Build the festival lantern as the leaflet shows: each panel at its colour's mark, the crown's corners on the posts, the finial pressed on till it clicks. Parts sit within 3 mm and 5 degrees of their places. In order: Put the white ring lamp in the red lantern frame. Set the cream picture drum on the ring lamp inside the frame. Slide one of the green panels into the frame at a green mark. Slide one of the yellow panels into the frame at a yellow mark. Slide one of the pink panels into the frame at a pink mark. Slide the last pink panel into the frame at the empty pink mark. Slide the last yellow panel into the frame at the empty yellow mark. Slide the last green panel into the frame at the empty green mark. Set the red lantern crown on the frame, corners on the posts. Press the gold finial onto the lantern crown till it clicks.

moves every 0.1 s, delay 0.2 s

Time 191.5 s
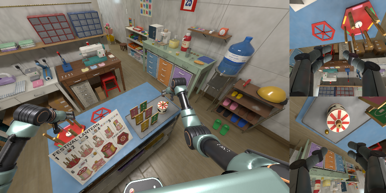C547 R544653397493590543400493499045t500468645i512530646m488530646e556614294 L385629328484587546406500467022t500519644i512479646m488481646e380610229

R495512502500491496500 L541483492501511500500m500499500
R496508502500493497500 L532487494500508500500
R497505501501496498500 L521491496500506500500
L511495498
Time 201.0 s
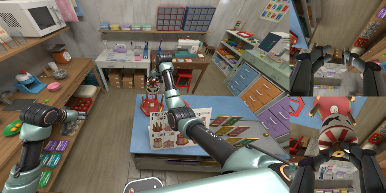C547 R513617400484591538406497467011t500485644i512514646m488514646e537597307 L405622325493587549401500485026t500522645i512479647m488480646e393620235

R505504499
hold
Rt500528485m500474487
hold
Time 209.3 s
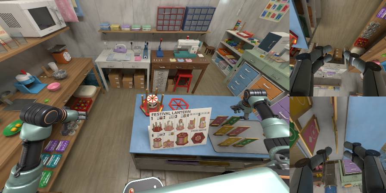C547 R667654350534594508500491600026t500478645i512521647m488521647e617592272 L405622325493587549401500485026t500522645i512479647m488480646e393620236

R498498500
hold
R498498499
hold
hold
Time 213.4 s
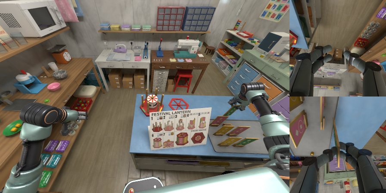C547 R659643364535591523469488594000t500492644i512507646m488507646e616592274 L405622325493587549401500485026t500522645i512479647m488480646e393620236

R478488521501482497500
R477488520501481498500
R474488520501481498500
R473488518501481498500
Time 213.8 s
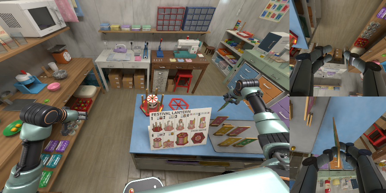C547 R649638375530589535442488580000t500492644i512507646m488507646e614594277 L405622325493587549401500485026t500522645i512479647m488480646e393620236

R473488516501481498500
R472487514500481499500
R471487512500482499500
R470488511500482499500
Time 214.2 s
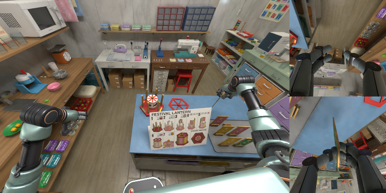C547 R637633383521588543421489561000t500492644i512507646m488507646e611595280 L405622325493587549401500485026t500522645i512479647m488480646e393620236

R468489510499481499500
R468488509499481499500
R467488507499481500500
R467487505499481500500
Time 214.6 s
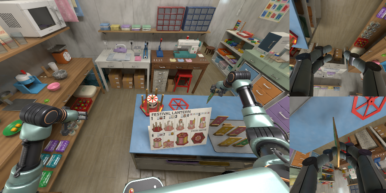C547 R626630387511588546409491540000t500492644i512507646m488507646e607596284 L405622325493587549401500485026t500522645i512479647m488480646e393620236

R467488503499481500500
R467488502499481500500
R466488501499481501500
R466487500499481501500
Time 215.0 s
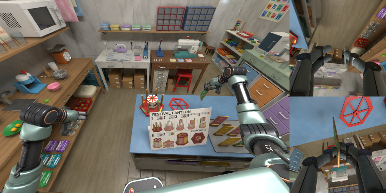C547 R611625390499589546401492513000t500492644i512507646m488507646e603597288 L405622325493587549401500485026t500522645i512479647m488480646e393620235

R466487499498482501500
R469489499498483500500
R473490499499485500500
R480492498500489501500
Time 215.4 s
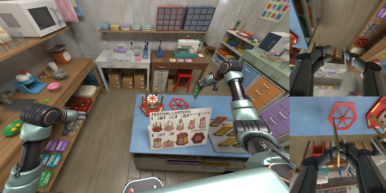C547 R595620390485590541402491484000t500492644i512507646m488507646e599597292 L405622325493587549401500485026t500522645i512479647m488480646e393620235

R486495498500492501500
R493497498
hold
hold
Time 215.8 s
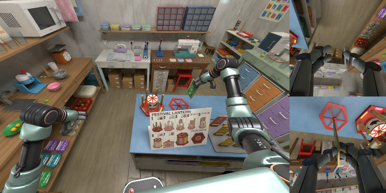C547 R589618390479590539405490472000t500492644i512507646m488507646e596597294 L405622325493587549401500485026t500522645i512479647m488480646e393620235

hold
hold
hold
R501499498
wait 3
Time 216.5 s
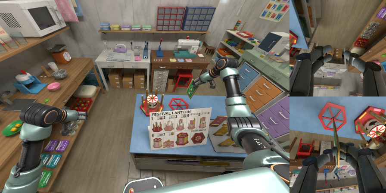C547 R589618390479590539405490472000t500492644i512507646m488507646e596597294 L405622325493587549401500485026t500522645i512479647m488480646e393620235

B500499504
B498497517
B496495534
B495492549
B495490560
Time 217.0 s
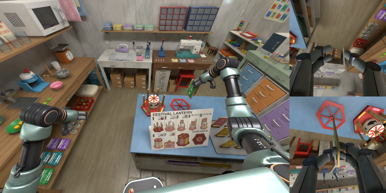C547 R589618390479590539405490472000t500492644i512507646m488507646e596597294 L405622324493587549401500485026t500522645i512479647m488480646e393620235

B494488566
B493489567
B494490560
B495492551
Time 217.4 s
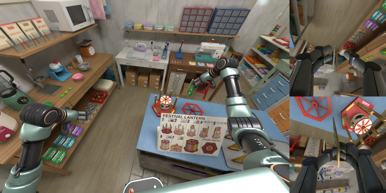C547 R589618390479590539405490472000t500492644i512507646m488507646e597597294 L405622325493587549401500485026t500522645i512479647m488480646e393620235

B497494534
B499497517
hold
hold
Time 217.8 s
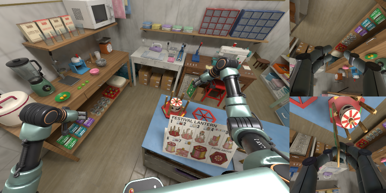C547 R589618390479590539405490472000t500492644i512507646m488507646e596597295 L405622325493587549401500485026t500522645i512479647m488480646e393620236

hold
hold
hold
hold
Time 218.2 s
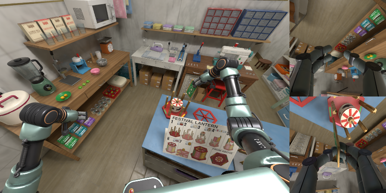C547 R589618390479590539405490472000t500492644i512507646m488507646e596597294 L405622325493587549401500485026t500522645i512479647m488480646e393620235

hold
R497503499
R495506499499499500500
R496505498
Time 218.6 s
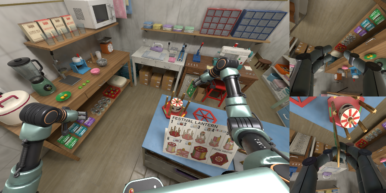C547 R589618390479590539405490472000t500492644i512507646m488507646e596597294 L405622325493587549401500485026t500522645i512479647m488480646e393620235

hold
hold
hold
R500500499500500501500
R500502499
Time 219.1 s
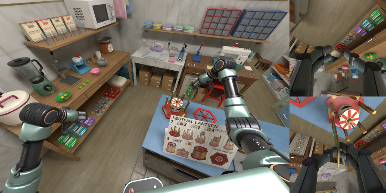C547 R588620390479590538405490471000t500492644i512507646m488507646e596598294 L405622325493587549401500485026t500522645i512479647m488480646e393620235

R500503499
R500504498
R500503496
R501501495
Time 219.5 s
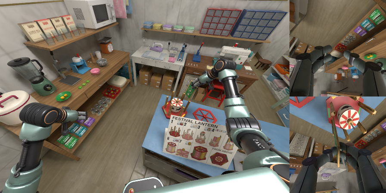C547 R588621390478590537405489471000t500492644i512507646m488507646e596598294 L405622325493587549401500485026t500522645i512479647m488480646e393620235

R501500496
R500500498
R499502500
R499505501499500500500
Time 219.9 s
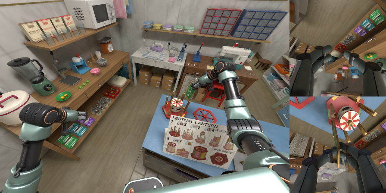C547 R588622389478590538405489471000t500492644i512507646m488507646e596599293 L405622325493587549401500485026t500522645i512479647m488480646e393620235

R499507503498500499500
R498508505497500499500
R497510505496500499500
R497510504495500499500
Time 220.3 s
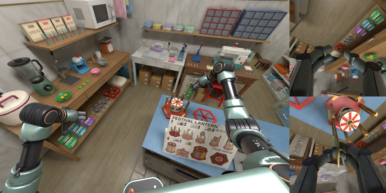C547 R588625390479591536405489471000t500492644i512507646m488507646e593599295 L405622325493587549401500485026t500522645i512479647m488480646e393620235

R499506502
R500501500499500499500
hold
R500499498
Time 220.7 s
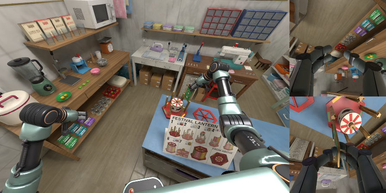C547 R587629392480593531405489472000t500492644i512507646m488507646e590598298 L405622325493587549401500485026t500522645i512479647m488480646e393620235

R500501498
R500508498
R500517498t500527483m500476486
R500525499
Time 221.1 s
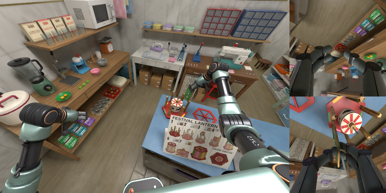C547 R587630392480593531405489472000t500492644i512507646m488507646e590599298 L405622325493587549401500485026t500522645i512479647m488480646e393620235

R500529499
R499531498
R499532498
R500532499
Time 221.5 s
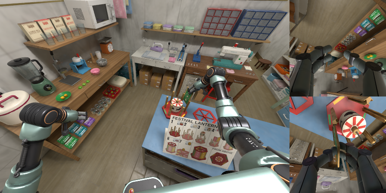C547 R587643392480593530405489472000t500492644i512507646m488507646e588602296 L405622325493587549401500485026t500522645i512479647m488480646e393620235

R500529499
R500523498
R500517498
R500511499
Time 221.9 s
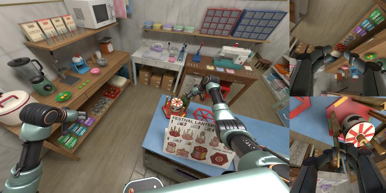C547 R587656392480593530405489472000t500492644i512507646m488507646e586604295 L405622325493587549401500485026t500522645i512479647m488480646e393620235

R500509498t500521488i500482491m500481490
Rt500508496i500494497m500493497
R500501498t500499500i500501500m500501500
Rt500498500i500502500m500502500
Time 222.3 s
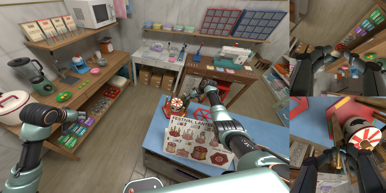C547 R587660392480593531405489472000t500492644i512507646m488507646e586605295 L405622325493587549401500485026t500522645i512479647m488480646e393620235

Rt500497500i500503500m500503500
Rt500496500i500504500m500504500
Rt500493500i500507500m500507500
hold
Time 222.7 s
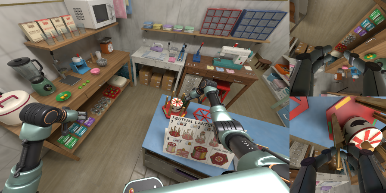C547 R587660392480593531405489472005t500488645i512511646m488510646e586605295 L405622325493587549401500485026t500522645i512479647m488480646e393620235

hold
Rt500499501
hold
hold
R499488499 L505499507500503500500
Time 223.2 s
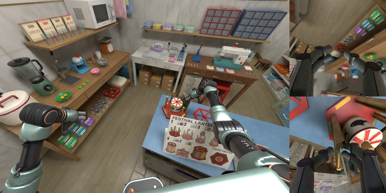C547 R587660392480593531405489472016t500483645i512516646m488516647e586605295 L405622325493587549401500485026t500522645i512479647m488480646e393620235

R499477499t500496500i500504500m500504500 L510498517499507500500
R497465497501501500500t500495500i500505500m500505500 L517497529499511499500
R492460493503503500500 L522497536499513499500
R482462485506506500500 L526497538499515499500
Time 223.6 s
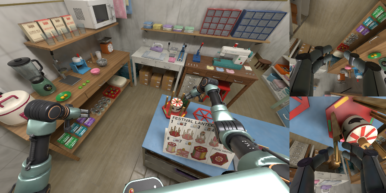C547 R587652391480593531405489472022t500480646i512519646m488519647e587605294 L409622332498587548400501494026t500522645i512479647m488480646e403623245

R473469478507509501500 L526497537499515500500
R467473473507510502500 L526496536500514500500
R463473471505511502500 L528496538501515500500
R461473471503512503500 L531497539500516500500
